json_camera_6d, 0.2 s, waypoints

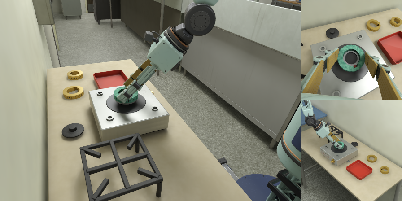R -85 -41 751, -66 58 48, 12 -54 83, 86. Base. Camera 514, 5 -83 -55
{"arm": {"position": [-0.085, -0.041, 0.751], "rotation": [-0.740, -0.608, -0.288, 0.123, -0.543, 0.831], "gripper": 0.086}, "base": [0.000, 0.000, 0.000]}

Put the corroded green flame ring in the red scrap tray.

{"arm": {"position": [-0.085, -0.041, 0.751], "rotation": [-0.740, -0.608, -0.288, 0.123, -0.543, 0.831], "gripper": 0.077}, "base": [0.000, 0.000, 0.000]}
